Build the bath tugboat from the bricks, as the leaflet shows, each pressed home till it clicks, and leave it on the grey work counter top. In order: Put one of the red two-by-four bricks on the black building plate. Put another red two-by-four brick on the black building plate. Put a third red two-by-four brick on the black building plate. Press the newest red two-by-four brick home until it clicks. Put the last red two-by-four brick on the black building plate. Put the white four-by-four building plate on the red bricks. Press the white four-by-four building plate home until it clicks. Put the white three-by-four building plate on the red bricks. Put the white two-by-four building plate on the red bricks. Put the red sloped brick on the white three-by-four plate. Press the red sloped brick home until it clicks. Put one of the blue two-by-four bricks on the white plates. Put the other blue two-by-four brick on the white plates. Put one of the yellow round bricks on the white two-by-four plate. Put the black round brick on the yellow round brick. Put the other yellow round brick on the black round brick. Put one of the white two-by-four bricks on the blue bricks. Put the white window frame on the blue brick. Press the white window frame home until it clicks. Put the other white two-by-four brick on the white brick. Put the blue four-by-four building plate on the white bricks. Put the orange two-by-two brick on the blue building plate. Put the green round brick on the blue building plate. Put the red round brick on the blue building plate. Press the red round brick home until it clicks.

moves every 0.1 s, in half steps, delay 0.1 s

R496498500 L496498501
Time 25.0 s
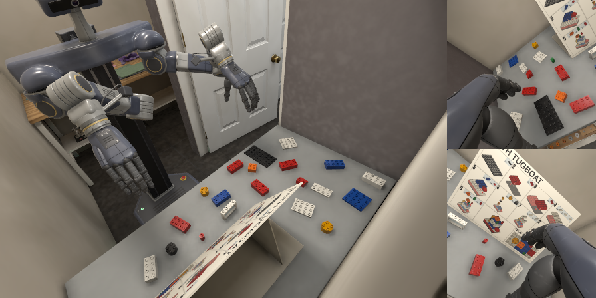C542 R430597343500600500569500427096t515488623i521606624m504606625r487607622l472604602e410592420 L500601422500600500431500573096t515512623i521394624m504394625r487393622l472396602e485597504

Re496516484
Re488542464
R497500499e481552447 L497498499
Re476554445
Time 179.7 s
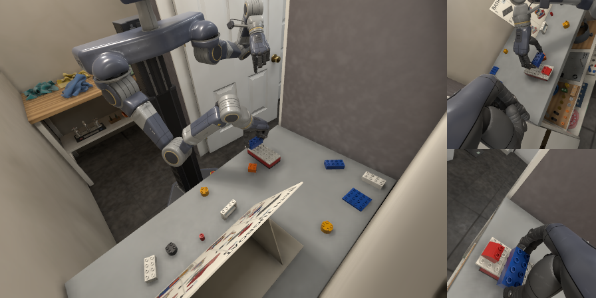C542 R514640414500600500579500561057t515508625i524580626m507580625r490542556l478541551e436636404 L523597481500600500494500600000t521456580i517452625m506457575r490459566l477462559e513599561

hold
hold
hold
R500514496503498501500
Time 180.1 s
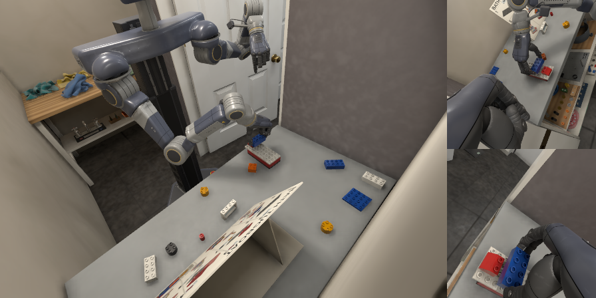C542 R516641417500600500579500561057t515508625i524580626m507580625r490542556l478541551e437636405 L523597480500600500494500600000t521456580i517452625m506457575r490459566l477462559e513599561

R502530495
R500532496503500501500
R496524500
R494514502
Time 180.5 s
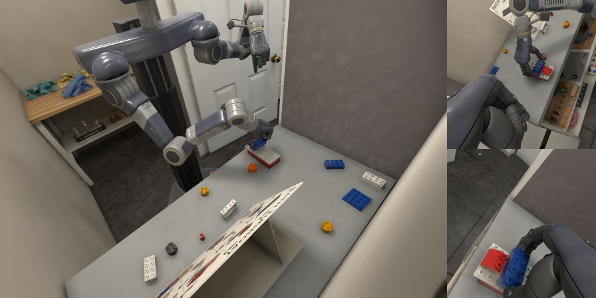C542 R517646417499600501579500561057t515508625i524580626m507580625r490542556l478541551e436637406 L523597480500600500494500600000t521456580i517452625m506457575r490459566l477462559e513599561

R495508504
R496504501
hold
hold
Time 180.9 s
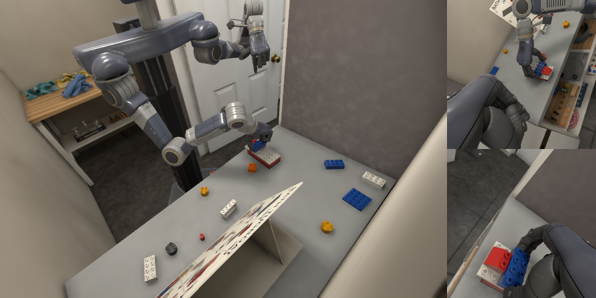C542 R517648417499600501579500561057t515508625i524580626m507580625r490542556l478541551e435638406 L523597481500600500494500600000t521456580i517452625m506457575r490459566l477462559e513599561

R498498501
R498496501498500501500
R499496503
R497498503
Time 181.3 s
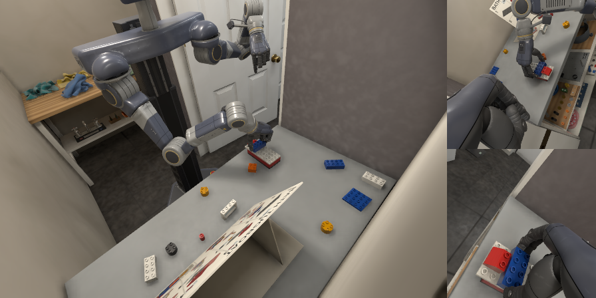C542 R517648417499600501579501561057t515508625i524580626m507580625r490542556l478541551e435638406 L523597480500600500494500600000t521456580i517452625m506457575r490459566l477462559e513599561

R496504501
R497510499
R497514499
R497520499
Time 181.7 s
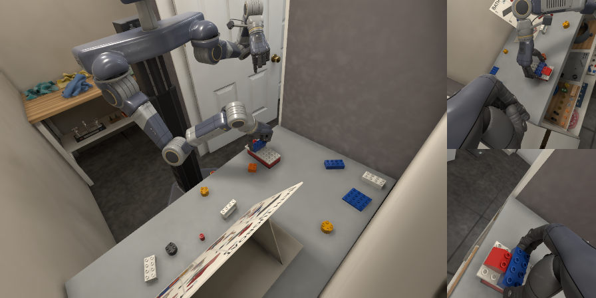C542 R517649417499600501579500561057t516508625i524580626m507580625r490542556l478541551e435638406 L523597481500600500494500600000t521456580i517452625m506457575r490459566l477462559e513599561

R497526499
R497532499
R497536499
R496538500
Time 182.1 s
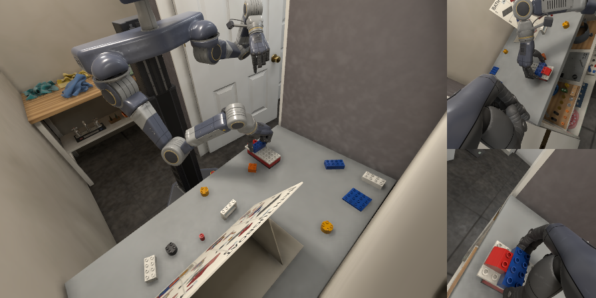C542 R517650418500600501579499561057t515507625i524579625m507579624r490542556l478541551e434638407 L523597481501600499494501600000t521456580i517452625m506457575r490459566l477462559e513599561

R495538498
R495536498
hold
hold
R495514498
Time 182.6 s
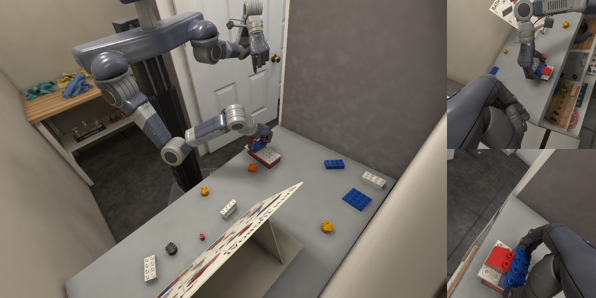C542 R517651418501600501579499561057t515506625i523578625m507578624r490542556l478541551e434639407 L523597481501600499494501600000t521456580i517452625m506457575r490459566l477462559e513599561

R497500497
R502498493
R508498488
R519500482
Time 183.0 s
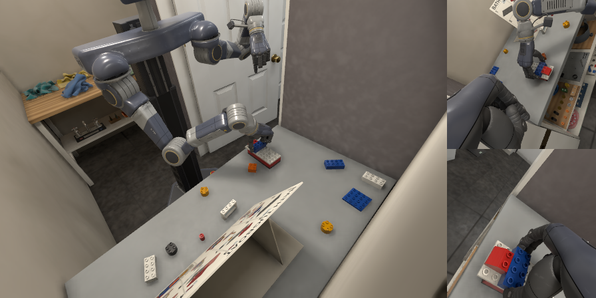C542 R518650417499600501579500561057t515507625i523579626m507579624r490542556l478541551e435638406 L523597480500600500494500600000t521456580i517452625m506457575r490459566l477462559e513599561

R528500474
R535500469
R539500468
R537500468
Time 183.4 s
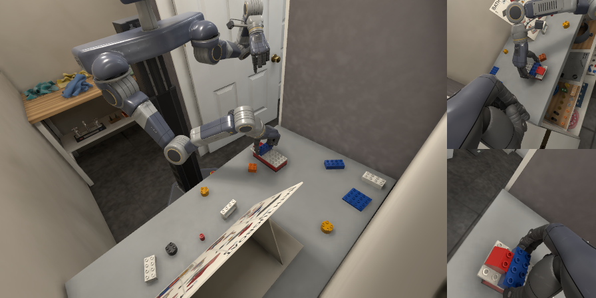C542 R525650411499600501579500561057t515507625i523579626m507579624r490542556l478541551e441632403 L523597481500600500494500600000t521456580i517452625m506457575r490459566l477462559e513599561

R531500470
R522500479
R515500488t502534494i499484497m499485496r500501500l500501500
R506500493t500512499i500495499m500495499l500501500
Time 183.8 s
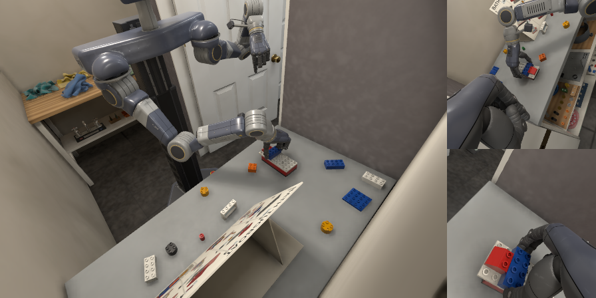C542 R531650405499600501579500561057t515507625i523579626m507579624r490542556l478541551e444628401 L523597480500600500494500600000t521456580i517452625m506457575r490459566l477462559e513599561

Rt500499500i500501500m500501500r500499500l500499500
Rt500498500i500502500m500502500r500499500l500499500
Rt500497500i500503500m500503500
Rt500497500i500504500m500504500
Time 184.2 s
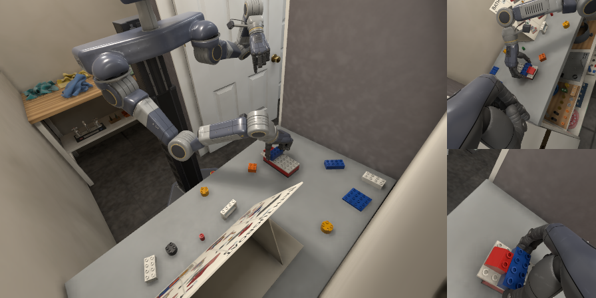C542 R532650404499600501579500561062t515503624i524581625m507581624r490541556l478541551e445627401 L523597480500600500494500600000t521456580i517452625m506457575r490459566l477462559e513599561

Rt500496500i500509500m500508501r500499504l500500503
Rt499500500r500499503l501499503
Rt500502500r500499507l501499506
Rt500503500
